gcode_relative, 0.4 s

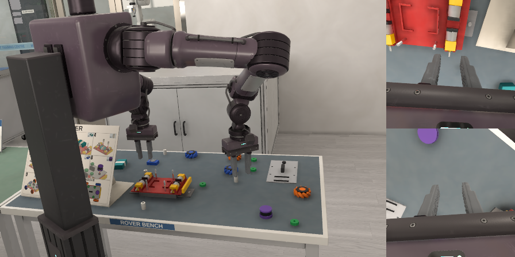R 388 -256 937, 0 1 -100, -90 43 0, 36. L 299 148 931, 0 0 -100, -50 87 0, 31. Base. Camera -490 -967 1482, 65 69 -32, 70 -71 -9

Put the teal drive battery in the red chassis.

T1 G91 G1 X61.1 Y63.5 Z-10.0 A-0.2 B0.2 C4.9 S36.1
T2 G91 G1 X76.3 Y48.2 Z-1.3 A0.0 B0.3 C1.8 S31.1
